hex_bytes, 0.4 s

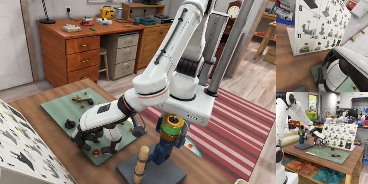R -61 506 414, 1 100 0, -100 1 10, 15, tips 25 41 155, 24 93 157, 9 62 105, -14 57 94, -30 55 85. Base. Camera 520, 8 53 84, 99 -15 0

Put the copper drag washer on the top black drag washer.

8007FC85D7F27FC7FEE498008008008027F47FA800800800800800800800800800800800800
